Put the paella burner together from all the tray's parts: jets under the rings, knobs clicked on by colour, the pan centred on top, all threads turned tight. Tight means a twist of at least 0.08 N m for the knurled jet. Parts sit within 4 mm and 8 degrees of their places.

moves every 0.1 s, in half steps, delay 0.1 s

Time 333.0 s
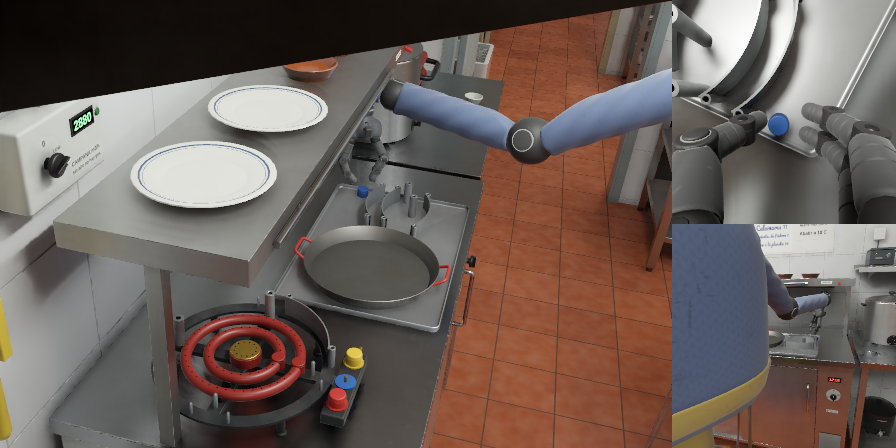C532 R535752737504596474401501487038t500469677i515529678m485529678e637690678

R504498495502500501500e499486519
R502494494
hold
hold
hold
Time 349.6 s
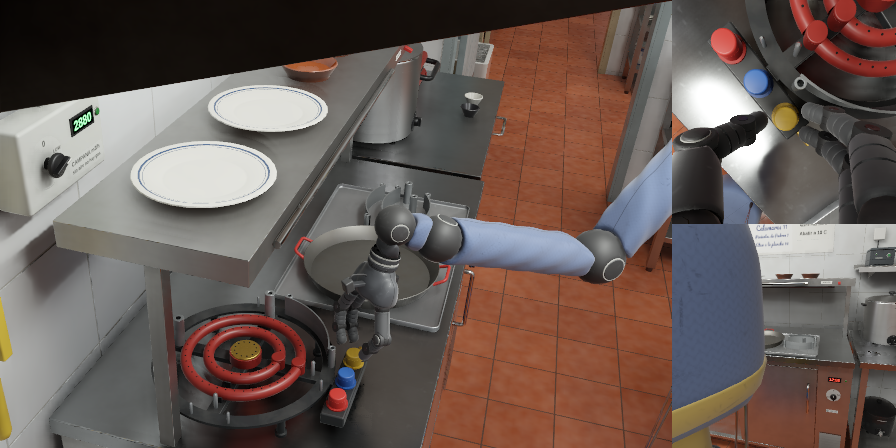C532 R525745537478597486446500584037t500470676i515529678m485530678e658720587

hold
hold
R514480531502504505500t500504500i500496500m500496500
R524466562505508510500t500504499i500497499m500497499
R531466590507512515500t500514496i500489497m500489497e528540574
R534472600508514518500t500503500i500498500m500498500
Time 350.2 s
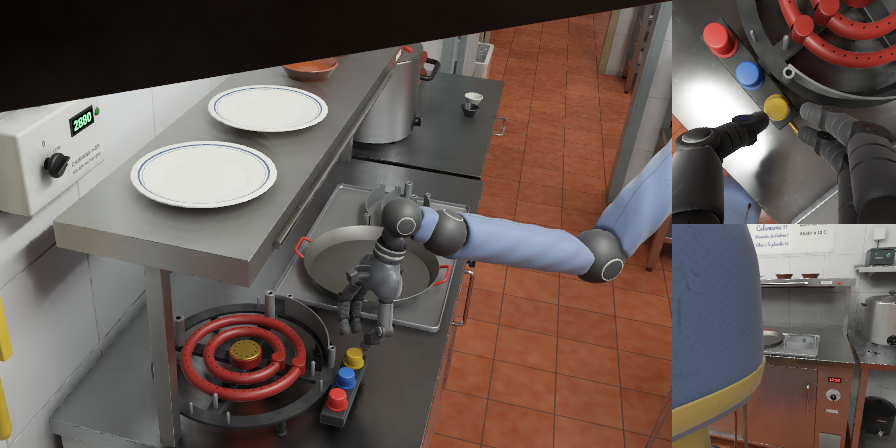C532 R527740545473596489450496586031t500473676i515527677m485527678e662726597

R536480611510514519500t500511497i500492498m500491498
R535482615510514521500t500494502i500503502m500503502
R535486619510516521500
R536490622510516521500
R534494621507516522500t500497501
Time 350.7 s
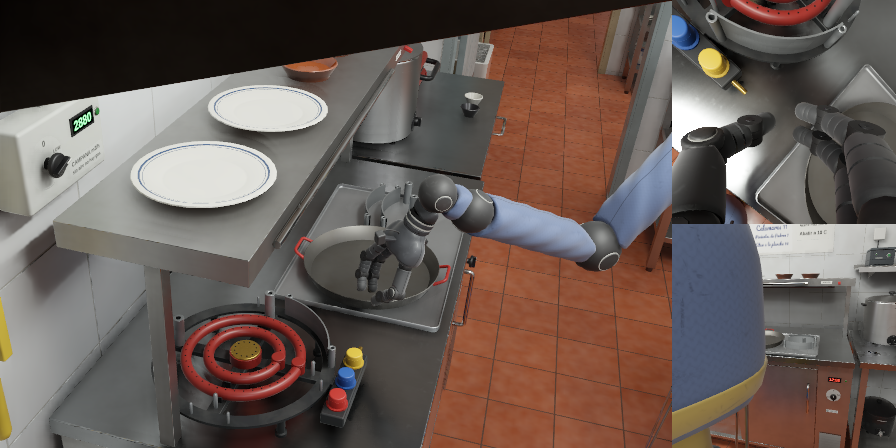C532 R535736576454589501464480591026t500475676i515524678m485524678e673735630

R536496622507514522500
R536498622507514522500
R536500624505514521500
R536500624504516523500
R536500624504516523500
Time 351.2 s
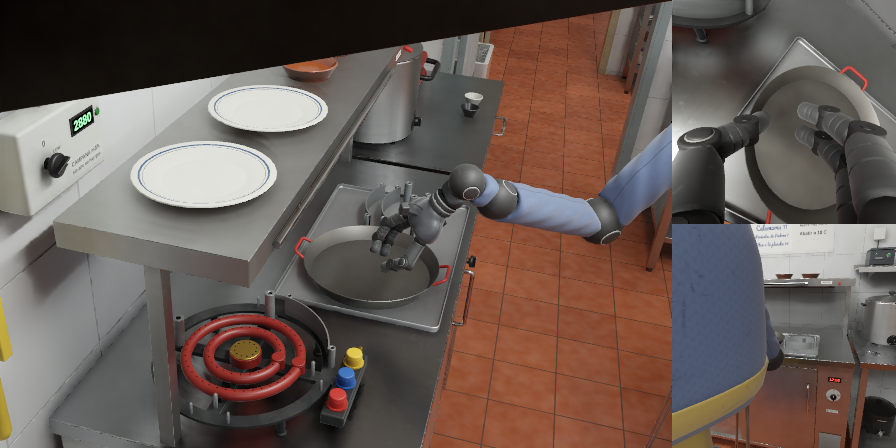C532 R543736606440579511480471594029t500473676i515525678m485525678e685737657

R535500626504514523500
R536502624503512522500e589490588
R536502622501512522500e596496569
R536502624501512522500e602502548
R537504626499512521500e609512523
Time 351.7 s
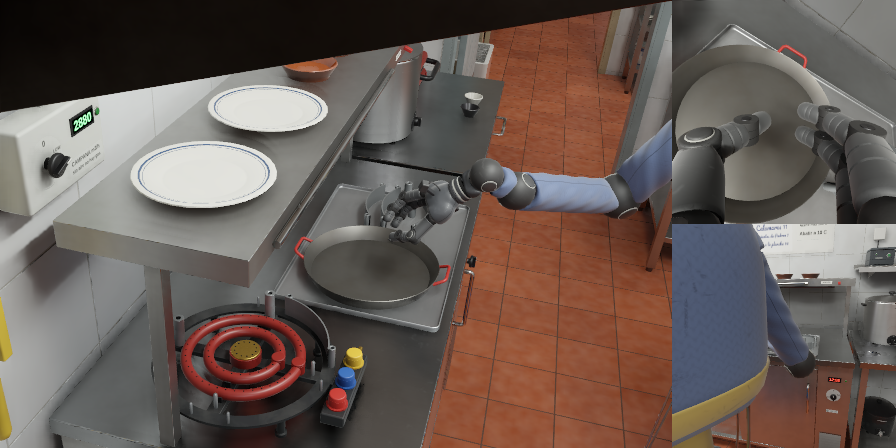C532 R551736639427566520497468595029t500473676i515525678m485525678e707734685

R537504626499510521500e612518503
R534506628497510520500e607518492
R534508629495510519500e599512491
R534508628493510519500e589504496
R534508628493508519500e580498504
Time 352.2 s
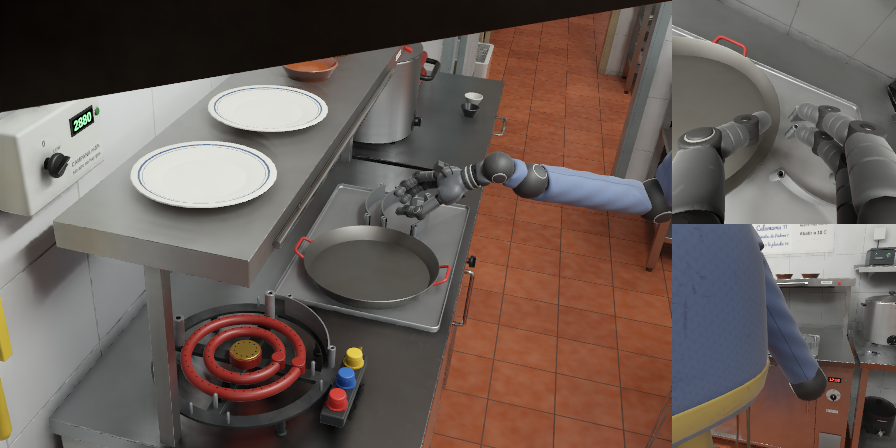C532 R560738676418552525512473595029t500473676i515525678m485525678e739738686

R534510628491508518500e569494508
R534512623491506518500e559490513
R533512621489506517500e551486517
R530512615490506516500e541486515
R527514606488506515500e529488513
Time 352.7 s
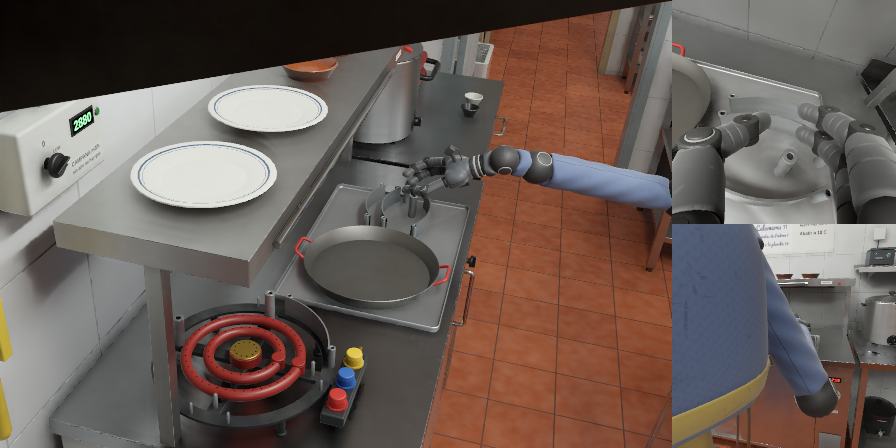C532 R567742710413542526521485596029t500473676i515525678m485525678e755735690

R521520593486506514500e520492509
R513528569486504514500
R505532540487502512500
R501520515491502507500
R501506503
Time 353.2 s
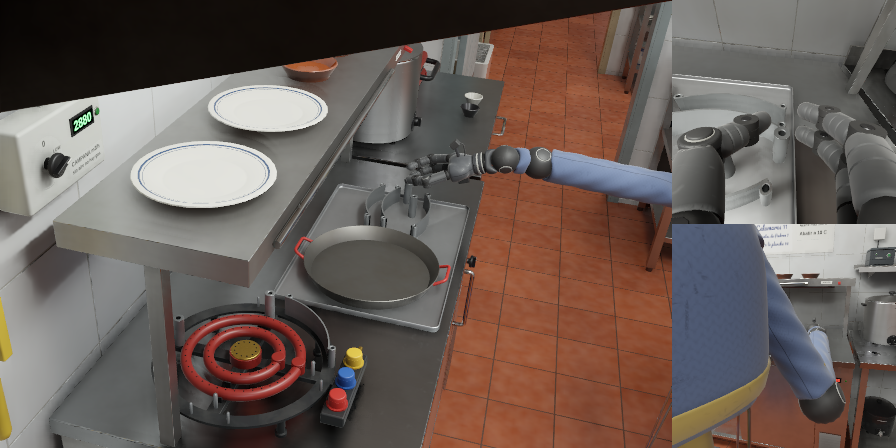C532 R571749729409534524525499597029t500473676i515525678m485525678e759735689

hold
hold
R501496498
hold
R499498497
R497498497
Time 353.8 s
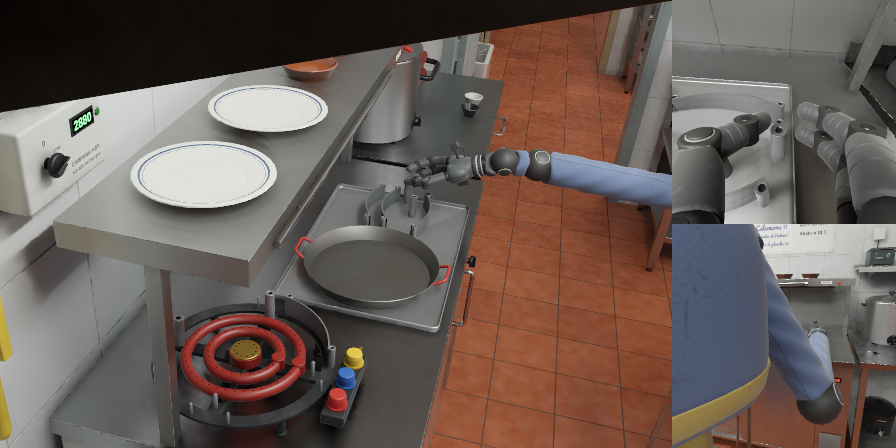C532 R570749729409534524526500597029t500473676i515525678m485525678e759735689

hold
hold
hold
R502516494
R503536491
R503544492
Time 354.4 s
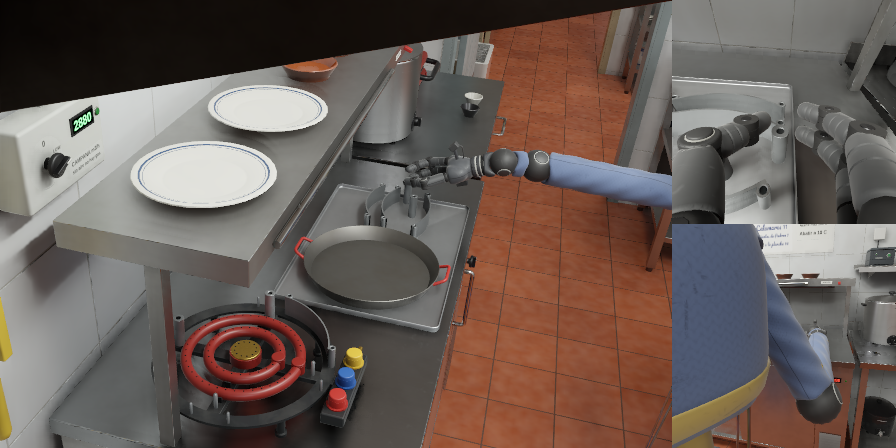C532 R570752728409534524526500597029t500473676i515525678m485525678e759736687

R501536496
R501520498
hold
R503498499
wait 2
R501496498
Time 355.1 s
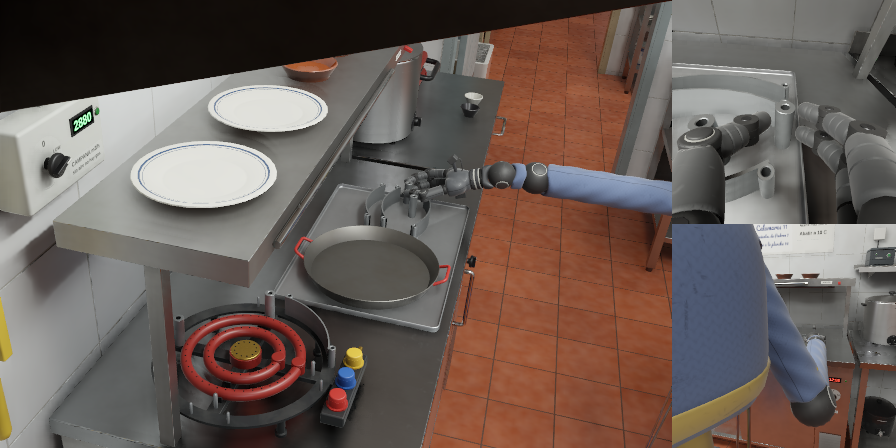C532 R570759727409534524526500597029t500473676i515525678m485525678e758737685

Rt500505500i500495500m500495500
hold
Rt500505500i500495500m500494500
Rt500505500i500495500m500494500
Rt500505500i500495500m500494500
Rt500499500i500495500m500499500
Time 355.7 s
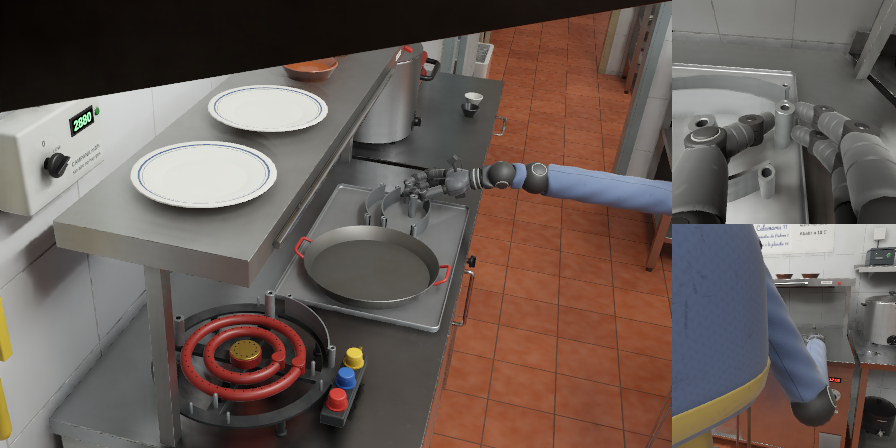C532 R570759727409534524526500597017t500479677i515519679m485519679e758737685

Rt500503499i500498499m500497499
Rt500507497i500496498m500495498
Rt500512496i500494497m500492497
Rt500511496
R501478496498498499500i500493497m500492497e498492518
R502446494499496497500e497482537
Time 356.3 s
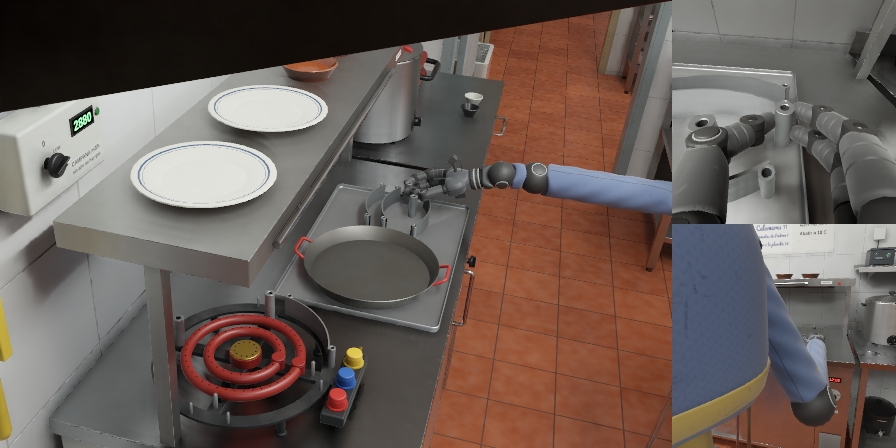C532 R570759727409534524526500597015t500480677i515518678m485518678e759737686

R493420478499494496500i500492497
R479412448501490492500
R464420419501490492500
R453428402503488492500e444494520
R448436392505488493500e434496516
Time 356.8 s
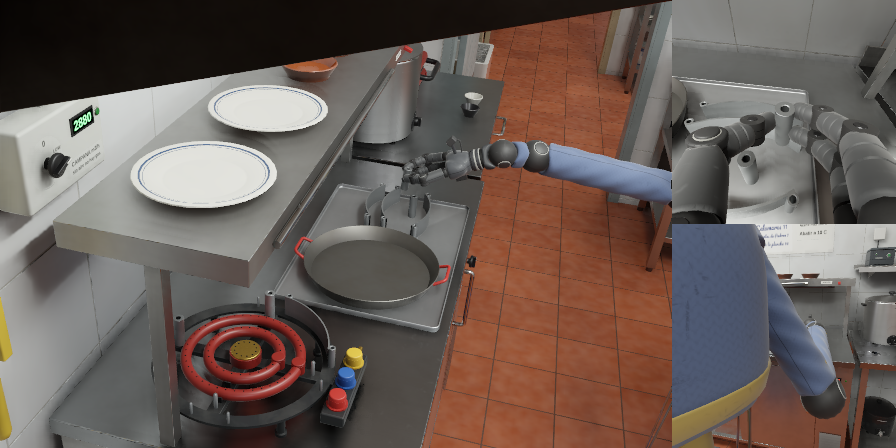C532 R566741717410539519520499598015t500480676i515518678m485517678e754734692

R445442388504488495500e426498511
R445454384504488495500e421502501
R443462383501486496500e419502494
R441472381501486496500e417504487
R443482381499486497500e420506479
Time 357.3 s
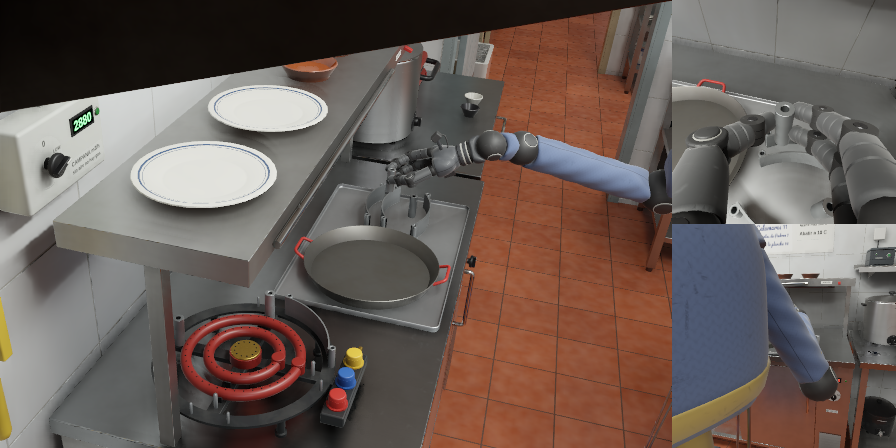C532 R550728684410543509508495600015t500480676i515518678m485517678e731735692

R443490381499486497500e422506474
R443492381499486497500e422506469
R445494382498486499500e423504466
R443498381498486499500e425504462
R443496381498486499500e422502457
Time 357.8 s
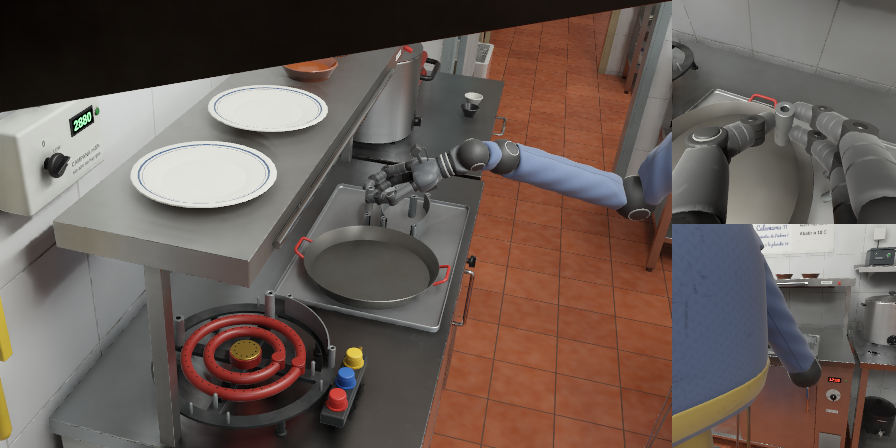C532 R534727653411545499496495600015t500480676i515518678m485517678e711736683

R445498382498486499500e423502455
R445496382497486501500e424500451
R445498382497486501500e426496447
R443498381497486501500e424494445
R445498382497486501500e426492441
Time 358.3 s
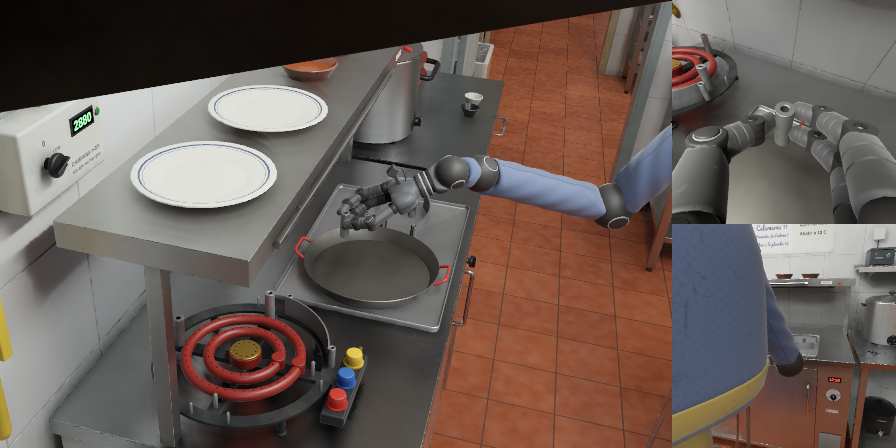C532 R520727624412545489485496599015t500480676i515518678m485517678e696736672

R445498382496486501500e428492440
R445498382496486501500e428488435
R446498385497486501500e430486434
R446498385497486501500e431482432
R445498382497486503500e432480430
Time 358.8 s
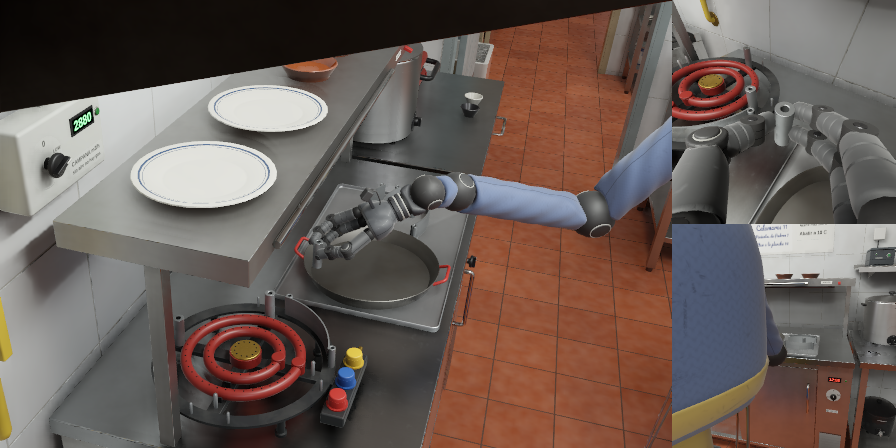C532 R503728590414545476472498596015t500480676i515518678m485517678e674733653

R446500385497486503500e434478429
R447500383497486503500e436474425
R448498385497486503500e436468425
R446498385497486503500e436464424
R446500385496486505500e437460422
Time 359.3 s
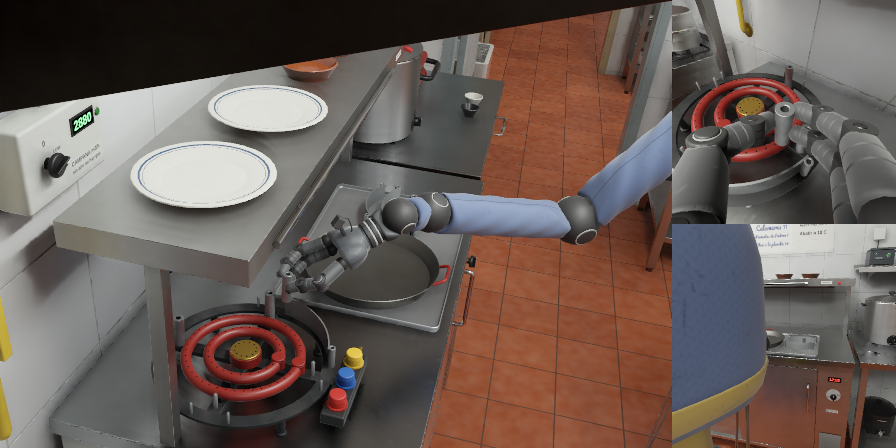C532 R488728559417542465461500592015t500480676i515518678m485517678e658726634

R448500385496488505500e437456422
R448500385496488505500e436450419
R449500388496488505500e435444416
R449502390496488505500
R452504393497488503500
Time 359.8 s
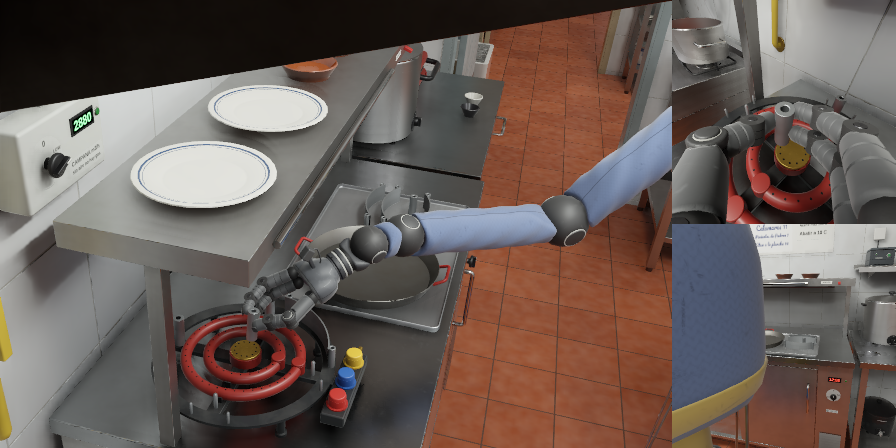C532 R474729531419538455452501588015t500480676i515518678m485517678e646716617

R454506398497488503500
R462512407499490504500
R469522421499492504500
R483520447499494502500
R496508477
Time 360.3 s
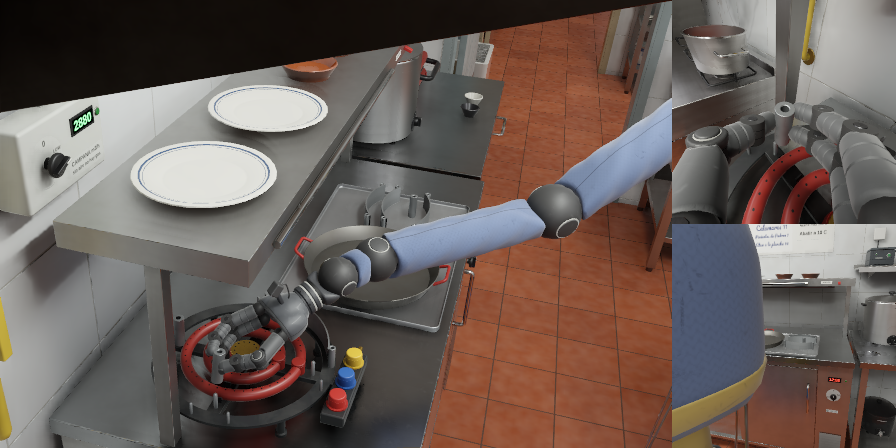C532 R461734504423534447443500582015t500480676i515518678m485517678e630695594

hold
R508498501500500500500
R506496500
R504498499505500493500
R506498502513500481500
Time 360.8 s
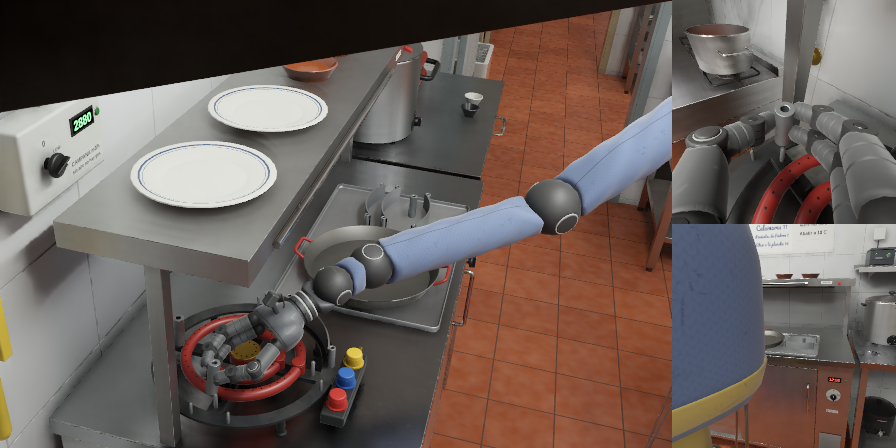C532 R461735503423535446443500582015t500480676i515518678m485517678e629693593

R505502504514500480500
R505506504
R505520504
R506532502
R506534500
